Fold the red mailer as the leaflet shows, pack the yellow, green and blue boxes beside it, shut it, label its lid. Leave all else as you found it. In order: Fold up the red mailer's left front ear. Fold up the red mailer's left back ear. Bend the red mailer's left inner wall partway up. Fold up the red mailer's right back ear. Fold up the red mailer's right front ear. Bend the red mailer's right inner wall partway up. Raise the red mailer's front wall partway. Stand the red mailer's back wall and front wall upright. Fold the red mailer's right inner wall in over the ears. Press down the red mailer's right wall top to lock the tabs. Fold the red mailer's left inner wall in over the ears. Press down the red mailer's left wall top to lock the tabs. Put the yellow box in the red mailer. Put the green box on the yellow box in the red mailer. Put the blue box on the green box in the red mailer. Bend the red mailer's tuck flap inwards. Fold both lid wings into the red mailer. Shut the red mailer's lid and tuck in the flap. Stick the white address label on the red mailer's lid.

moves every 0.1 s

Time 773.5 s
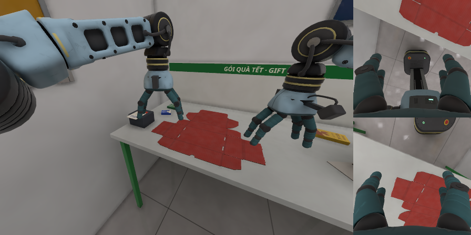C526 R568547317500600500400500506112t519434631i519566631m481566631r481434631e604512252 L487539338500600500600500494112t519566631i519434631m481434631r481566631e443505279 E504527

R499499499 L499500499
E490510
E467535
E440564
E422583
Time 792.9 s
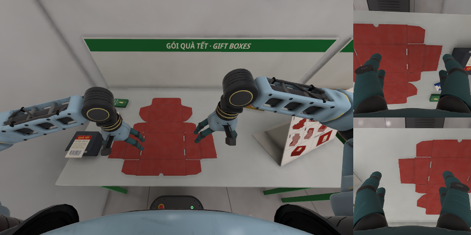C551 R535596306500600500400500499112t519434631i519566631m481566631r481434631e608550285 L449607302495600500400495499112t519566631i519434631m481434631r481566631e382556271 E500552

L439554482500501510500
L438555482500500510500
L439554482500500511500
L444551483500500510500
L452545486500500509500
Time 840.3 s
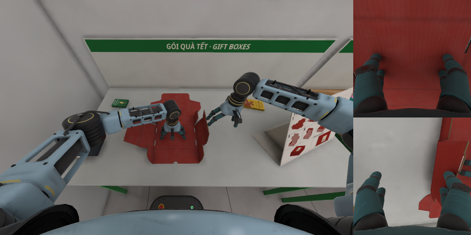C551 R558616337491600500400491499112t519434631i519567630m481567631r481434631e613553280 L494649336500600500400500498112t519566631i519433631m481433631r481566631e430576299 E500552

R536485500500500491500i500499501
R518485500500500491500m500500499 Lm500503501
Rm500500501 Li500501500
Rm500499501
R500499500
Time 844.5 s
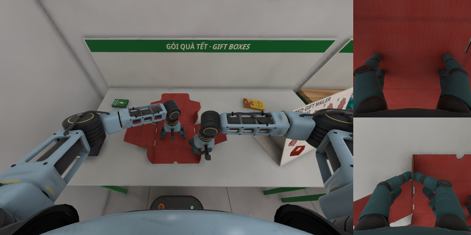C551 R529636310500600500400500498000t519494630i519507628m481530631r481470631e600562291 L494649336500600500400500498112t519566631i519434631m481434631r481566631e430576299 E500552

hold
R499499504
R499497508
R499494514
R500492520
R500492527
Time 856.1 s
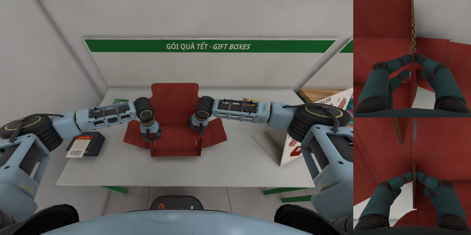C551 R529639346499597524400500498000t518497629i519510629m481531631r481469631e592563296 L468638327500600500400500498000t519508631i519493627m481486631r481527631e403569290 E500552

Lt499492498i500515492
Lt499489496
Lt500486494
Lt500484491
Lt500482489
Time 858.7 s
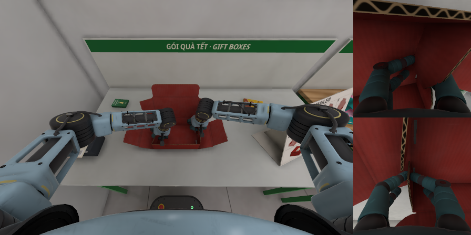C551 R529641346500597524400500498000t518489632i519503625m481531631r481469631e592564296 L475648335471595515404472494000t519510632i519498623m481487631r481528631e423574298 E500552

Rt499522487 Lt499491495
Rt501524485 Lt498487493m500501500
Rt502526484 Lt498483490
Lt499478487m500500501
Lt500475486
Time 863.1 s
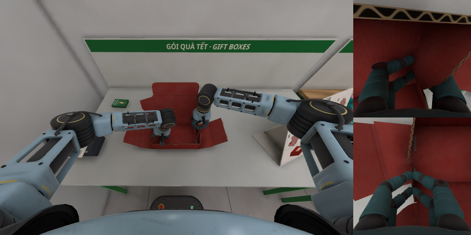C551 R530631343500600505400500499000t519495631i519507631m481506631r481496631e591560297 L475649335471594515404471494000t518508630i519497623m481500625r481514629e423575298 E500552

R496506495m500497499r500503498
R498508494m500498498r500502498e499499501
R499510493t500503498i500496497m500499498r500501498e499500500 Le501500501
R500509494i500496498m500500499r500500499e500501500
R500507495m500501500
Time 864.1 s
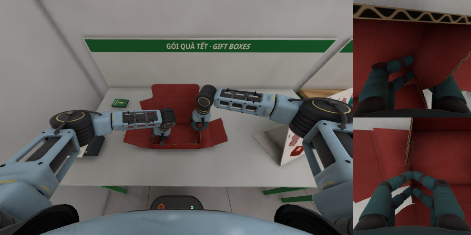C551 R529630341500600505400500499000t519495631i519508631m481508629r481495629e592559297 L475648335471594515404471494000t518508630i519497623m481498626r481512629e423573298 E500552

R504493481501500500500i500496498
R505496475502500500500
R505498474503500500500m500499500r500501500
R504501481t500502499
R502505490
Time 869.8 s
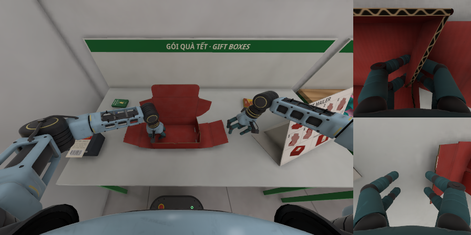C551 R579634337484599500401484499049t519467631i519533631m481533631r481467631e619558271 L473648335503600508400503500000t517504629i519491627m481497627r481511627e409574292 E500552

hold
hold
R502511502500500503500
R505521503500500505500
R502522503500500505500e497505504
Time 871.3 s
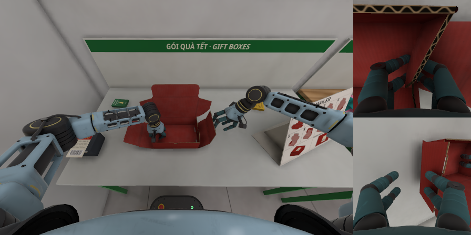C551 R554623338459591499409459499049t519467631i519533632m481533631r481467631e617558274 L473649336500600506400500499000t517504628i519491627m481496627r481510627e410574293 E500552

R462502499500500506500i500501500 L500506500498500503500
R468511500500500505500
R471515500500500504500i500500499
R472514500
R472513499 L500505500500499500500
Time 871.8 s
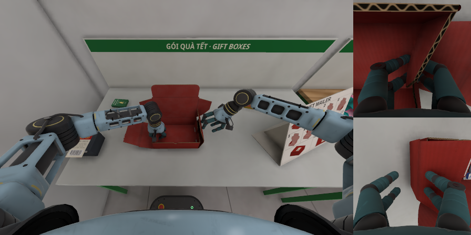C551 R540627338453588499412453499049t519467631i519532631m481532631r481467631e613560279 L473649336498600504400498499000t517503628i519491628m481496627r481511627e412574294 E500552

R474510499500500499500
R476507499500500498500
R479507500500500497500
R479508500500500497500
R480512500500500497500i500503501m500505501
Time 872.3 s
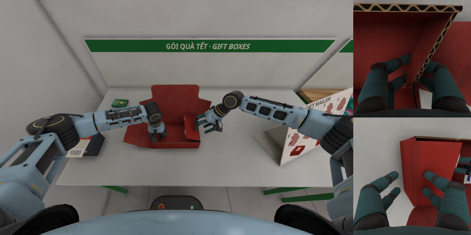C551 R532629337455589499411455499048t519467631i519531630m481529630r481467631e608562284 L473649336498600505400498499000t517504628i519491628m481496627r481511627e412574294 E500552

R482516500500500496500
R486519500500500494500i500501501m500505502
R489520500500500490500e482500516
R492521499500500486500m500502501
R494520500501500482500i500499500
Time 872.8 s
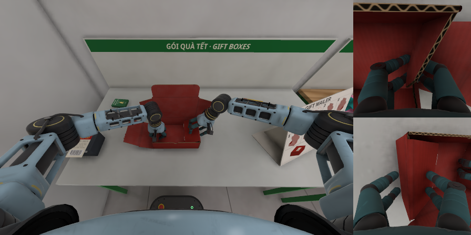C551 R526637337464593499407464499051t519467631i519534631m481536632r481467631e601563290 L473649336498600505400498499000t517503628i519490628m481496627r481511627e412574294 E500552

R497518500501500480500m500499500
R499515501501500480500i500498500m500498500
R501511500500500485500
R501506500i500497500m500497500
Rm500497499
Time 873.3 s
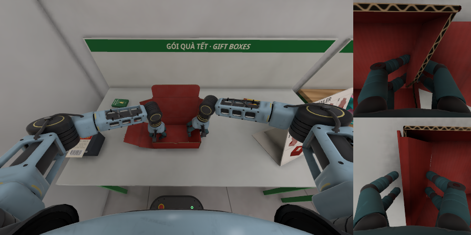C551 R527642337487599499401487499050t519467631i519534631m481534632r481467631e593563296 L474649335498600505400498499000t517503628i519490628m481496627r481511627e412574294 E500552

Rm500497499
Rm500497499
Ri500497499m500497499
R500502501500500496500t500505500i500499500m500499500r500505500
R500504501501499491500m500501500
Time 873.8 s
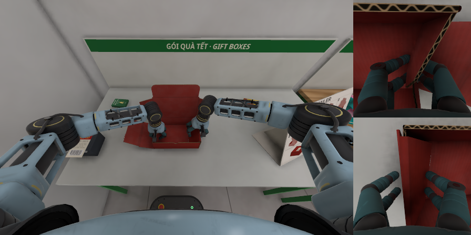C551 R527643337490599499401490499047t519469631i519533631m481533631r481469631e592563296 L474649336498600505400498499000t517503628i519490628m481496627r481511627e412574294 E500552

R499507501501499486500t500505500i500501500m500501500r500505500
R497510501500499483500t500505500i500499500r500505500
R497511501500500483500t500506500i500499500r500505500
R498509500500500486500t500506500i500499500r500506500
R500506500501500490500t500506500r500506500
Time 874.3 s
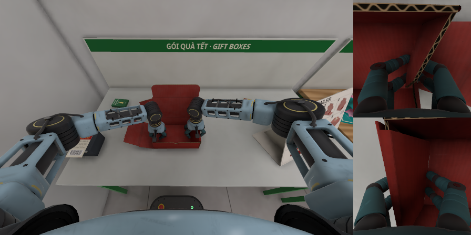C551 R526646338509600500400509498041t519477631i519534631m481535631r481476631e582563301 L474649335498600505400498499000t517503628i519490628m481496627r481511627e412574294 E500552

R502503499t500506500r500506500 L500505500
R503502500500500499500t500506498i500491499m500491499r500508498
R503501500500500504500t500517493i500470492m500470492r500526489
R504501500500500508500t500527485i500454479m500454480r500539476
R504500500500500510500t500528483i500457476m500458477r500541471
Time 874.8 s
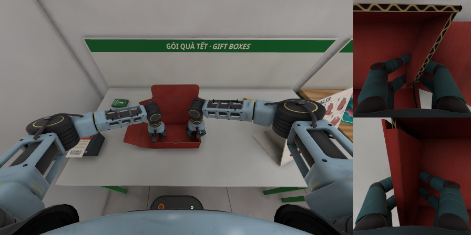C551 R528647338509600500400509498007t519490627i519513627m481513627r481490628e582563301 L473649335498600504400498499000t517503628i519490628m481497627r481511627e412573294 E500552

R504500499500500512500t500525486i500466481m500467482r500537473
R502499499500500512500t500518490i500479488m500479488r500530478e520499491
R504499499499500512500
R505499499499499512500i500477487
R504499500500500509500t500516491i500476486m500477486r500529479
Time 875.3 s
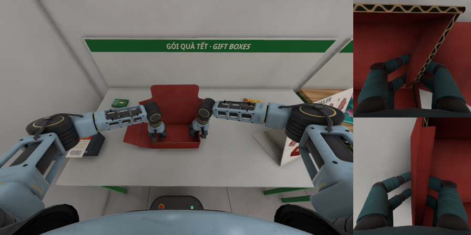C551 R529647337492600499400492498003t519494625i519513627m481512627r481493626e591564297 L473649335498600504400498499000t517503628i519490628m481497627r481511627e412574294 E500552

R503500500500500503500
R501502500500500496500i500474484m500475485
R499502499500500491500
R498502499500499491500
hold
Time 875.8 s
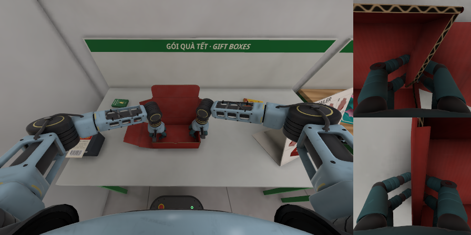C551 R529648337498600500400498498003t519494626i519513627m481512627r481493626e589564297 L474649335498600504400498499000t517503628i519490628m481497627r481511627e412574294 E500552

R499501500500499497500
hold
R499501499500500499500
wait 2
Rt500511494i500480489m500481490r500522486
Rt500504498i500493497m500493497r500508496
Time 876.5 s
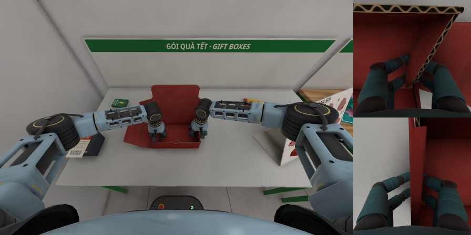C551 R529648337500600500400500498003t519493626i519512627m481512627r481493626e588564298 L473649335498600504400498499000t517503628i519490628m481497627r481511627e412574294 E500552

Rt500499500i500501500m500501500r500499500
Rt500497500i500503500m500503500r500497500
Rt500496500i500505500m500505500r500496500
Rt500485503i500513503m500513503r500484503
R500500500t500482504i500515503m500515503r500481503
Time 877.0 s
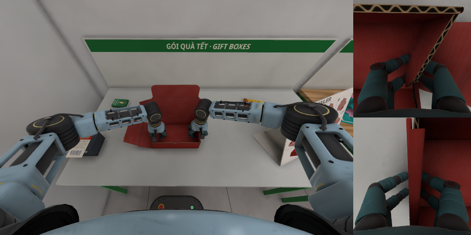C551 R529648337500600499400500498016t519487627i519519628m481518627r481487627e588564298 L474649335498600504400498499000t517503628i519490628m481497627r481511627e412574294 E500552

Rt500486504i500509503m500509503r500485503
Rm500504502r500493502
hold
Rr500499501
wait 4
Rt500499500
R501500500
hold
hold
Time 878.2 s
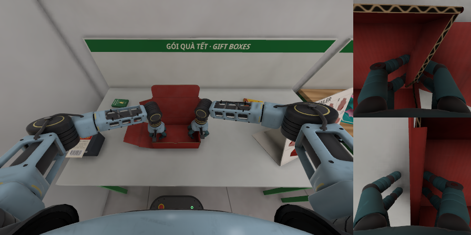C551 R530648337500600500400500498040t519472631i519528631m481528631r481472631e588564298 L473649335498600505400498499000t517503628i519490628m481497627r481511627e412574294 E500552

hold
R498484499
R497468499
R497453500
R498448500e506475501
R498454500
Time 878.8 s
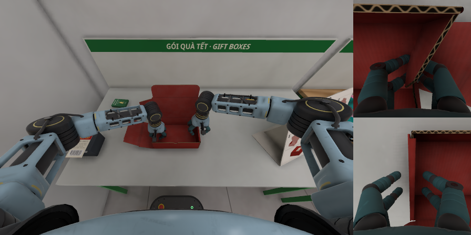C551 R529635337500600500400500498040t519472631i519528631m481528631r481472631e590558298 L473649336498600505400498499000t517503628i519490628m481497627r481511627e412574294 E500552

R499465500
R500480499
hold
hold
R500499500
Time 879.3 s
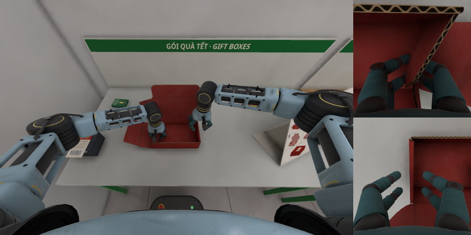C551 R528626337500600500400500498040t519472631i519528631m481528631r481472631e592554298 L473649336498600504400498499000t517503628i519490628m481497627r481511627e412574294 E500552

hold
hold
R504500501t500504500i500496500m500495500r500505500
R509501501
R512501501t500504500r500505500
R512502500501500500500t500504500i500496500m500496500r500504500
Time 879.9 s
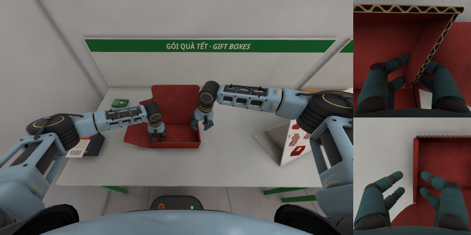C551 R531626338500600500400500498033t519475631i519524630m481524631r481476631e593554297 L474649335498600504400498499000t517503628i519490628m481497627r481511627e412574294 E500552

R510503500t499500500i500500501m500499500r500501500
R507503500t500507498i500489497m500488497r500512496
R504504500t500502500i500498500m500499500r500501500
R502505500t500507499i500489497m500489497r500512497
R501506500t500498501i500502501m500503501r500497501
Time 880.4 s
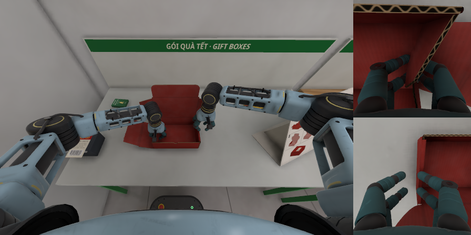C551 R534628338500600500400500498018t519482630i519516629m481515629r481485629e595554296 L473649336498600504400498499000t517503628i519490628m481497627r481511627e412574294 E500552

R501507500t500499501m500504501r500496501
R500508499i500505502m500506502
R500509499
R500512499
R501514499i500505502m500505502
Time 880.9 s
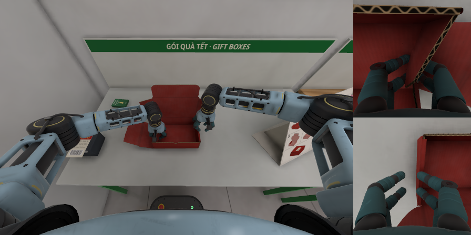C551 R534629338499600501400499498021t519480631i519516629m481516629r481480631e595555296 L474649336498600505400498499000t517503628i519490628m481497627r481511627e412574294 E500552

R501515500m500507502
R502515500i500507503m500508503
R502512500i500509504m500509504
R502509500i500510505m500511504
R502504499i500511505m500512505
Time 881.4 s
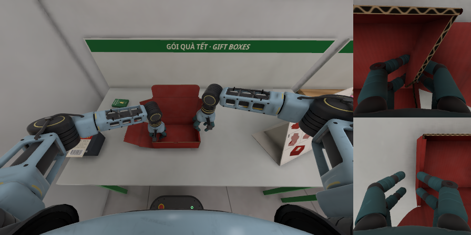C551 R534629339498600501400498498021t519480631i519517629m481517629r481480631e595556296 L474649336498600505400498499000t517503628i519490628m481497627r481511627e412574295 E500552

R500499499i500511505m500512504
R495497499i500511505m500512504
R489497499500500499500i500510504m500511503
R486500499500500503500i500510503
R489504500500500507500i500501500m500499500
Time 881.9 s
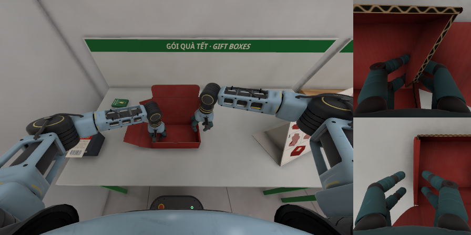C551 R531628338499600500400499498031t519480631i519527634m481528633r481480631e594555296 L474649336498600504400498499000t517503628i519490628m481497627r481511627e412573294 E500552

R493510500500500510500i500495497m500494498e507505495
R498515500500500511500i500493497m500493498
R500519500500500510500
R500519499500500508500m500497499
R500514499500500505500
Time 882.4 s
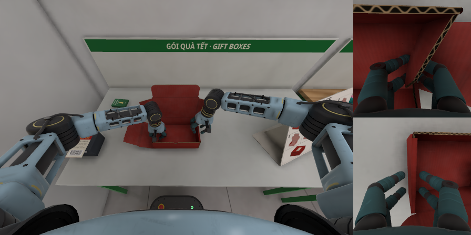C551 R529635338484599500401484498025t519480631i519521631m481521631r481480631e597559294 L473649335498600504400498499000t517503628i519490628m481497627r481511627e412574294 E500552

hold
hold
hold
hold
R500492500500500497500
R499483500499501494500
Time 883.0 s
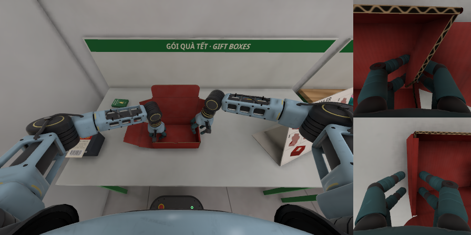C551 R529635338483599500401483498025t519480631i519521631m481521631r481480631e597560294 L473649335498600504400498499000t517503628i519490628m481497627r481511627e412574294 E500552

R499477500499501491500
R499477500500501490500
R502482500500500489500
R506488500500500490500
R510495500
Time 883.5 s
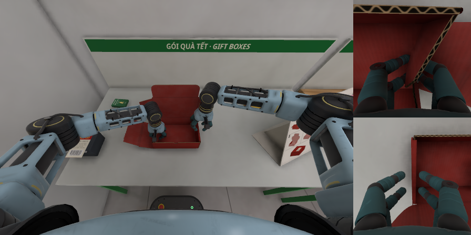C551 R531627338498600500400498499025t519480631i519521631m481521631r481480631e594555296 L474649335498600504400498499000t517503628i519490628m481497627r481511627e412574294 E500552

R512500500
R510504499
R506507499
R502508499
R500509500
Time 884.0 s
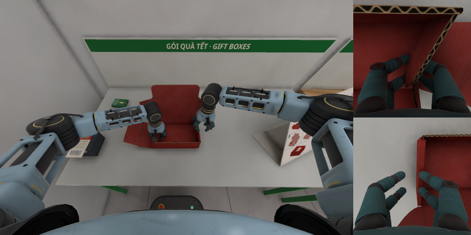C551 R533629338500600500400500499025t519480631i519520631m481520631r481480631e595555296 L473649336498600504400498499000t517503628i519490628m481497627r481511627e412574294 E500552

R500510500
R501513500
R502515500
R503516500i500502501m500502501e496504502
Ri500503502m500503502e496503502
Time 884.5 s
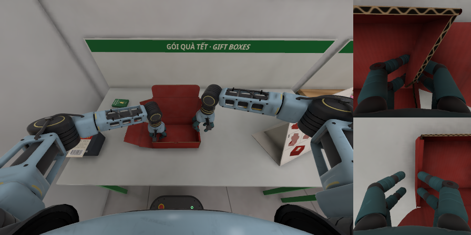C551 R533630339498600500400498499022t519480631i519518629m481518629r481480631e595556297 L474649336498600505400498499000t517502628i519489628m481496627r481511627e413574295 E500552

Ri500504503m500504503
Rm500505503
Ri500505504m500505504
Rm500506504
Ri500506504
R503515500m500507504
R503516500i500507504
R503514500m500507504
R503511500499500497500m500508504
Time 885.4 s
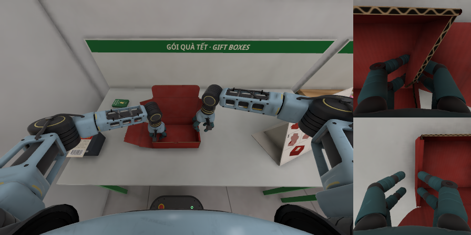C551 R533630339497600500400497499023t519480631i519518630m481518630r481480631e595556297 L474649337498600505400498498000t517502628i519489628m481496627r481511627e413574295 E500552

R502506500i500508504
R502500500m500508503
R498497500i500507503m500508503
R493495500m500507502
R488497500500500501500i500505501m500505501
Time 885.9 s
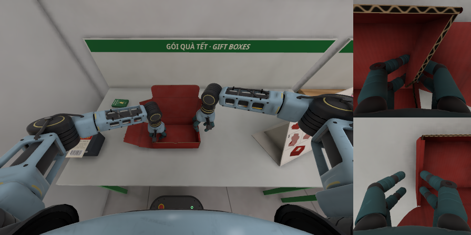C551 R533629338499600499400499499029t519480631i519525634m481525634r481480631e594555296 L473649336498600504400498499000t517503628i519490628m481497627r481511627e412574294 E500552

R488501499500500505500i500499498m500498498
R491507499500500509500i500496497m500495497
R496514499500500511500i500495497
R499518500500500511500m500497498
R500519500500500509500
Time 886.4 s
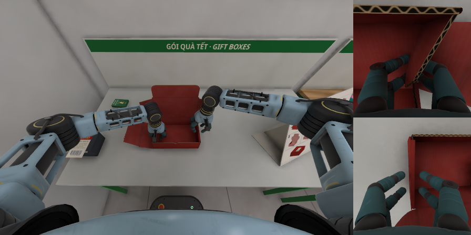C551 R529632338488599499401488499026t519480631i519521631m481522631r481480631e596558295 L473649335498600504400498499000t517503628i519490628m481497627r481511627e412574294 E500552

R500516500500500506500m500499500
R501510499
hold
R500502499
hold
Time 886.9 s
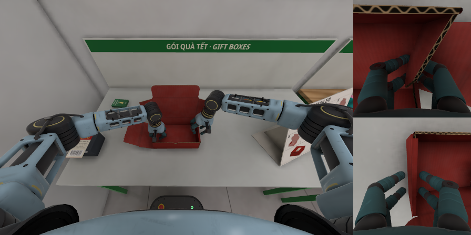C551 R529636337483599499401483499025t519480631i519521631m481521631r481480631e597561293 L473649335498600504400498499000t517503628i519490628m481497627r481511627e412574294 E500552

hold
Rt500505500i500494500m500495500r500505500 L499503500t501486491i500514494m500509495r500490496
R500500500i500490500r500509500 L498500502t500495498i500505499m500503499r500497499
Rt500505500i500495500m500495500r500504500 L498498503501500499500t500501500i500499500m500499500r500501500
Rt500505500i500495500m500495500r500504500 L498496504501500498500t500503500i500497500m500497500r500503500
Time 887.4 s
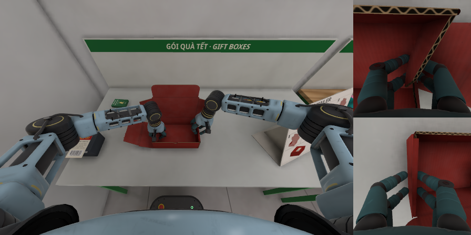C551 R529636337483599499401483499013t519485631i519514631m481516631r481485631e597561293 L473649336498600505400499499000t517504629i519488628m481495627r481512628e412573293 E500552

Rt500505500i500497500m500495500r500503500 L496494502501500497500t500505500i500495500m500495500r500505500
Rt500503498i500494498m500495498r500505498 L494490500501500497500t501524501i500480502m500478502r500520502
Rt500509496i500485494m500485494r500515494 L490483498500500497500t501527502i500478503m500476504r500523503
Rt500514492i500476487m500478488r500523488 L488475498500500497500t501521502i500485502m500480503r500518502
Rt500515493i500476487m500478488r500523488 L489465498t501509501i500494501m500488502r500507501
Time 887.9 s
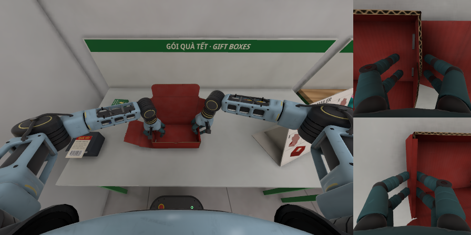C551 R529636337483599499401483499004t519490629i519510630m481510630r481489630e597561293 L470642336503600506400503499047t518531631i519468631m481472631r481534631e407571291 E500552

Rr500523488 L490458497499500498500r500500501
R500500499i500476487m500478488 L485450496
R500501499i500476486r500523487 L476447495498500498500
L457458497
R499502499 L439474498498500498500e463483471
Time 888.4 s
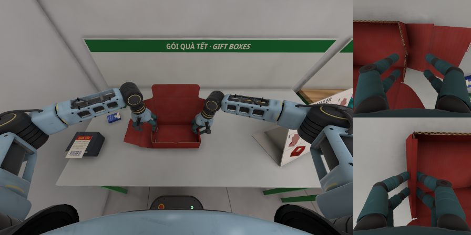C551 R529637337483599499401483499004t519490629i519510630m481510630r481490630e597561293 L460623335505600504400506499048t519532631i519468631m481468631r481532631e397564287 E500552

L426487499498500498500e461485464
Re499498501 L421493500498500498500e464486462
L420496500
L422499501498500499500
L434515500498500499500
